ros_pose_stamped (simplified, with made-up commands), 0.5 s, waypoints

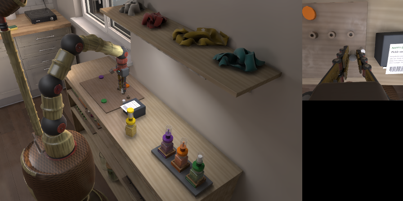R 579 187 116, 0 0 -100, -1 -100 0, 20. Base. Camera -174 -1080 1112, 50 63 -60, 79 -61 2
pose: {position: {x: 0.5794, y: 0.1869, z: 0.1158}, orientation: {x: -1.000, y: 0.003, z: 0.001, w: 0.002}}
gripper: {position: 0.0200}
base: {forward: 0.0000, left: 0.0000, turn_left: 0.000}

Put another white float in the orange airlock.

pose: {position: {x: 0.5828, y: 0.0221, z: 0.1503}, orientation: {x: -1.000, y: 0.003, z: 0.001, w: 0.001}}
gripper: {position: 0.0193}
base: {forward: 0.0001, left: -0.0001, turn_left: 0.000}
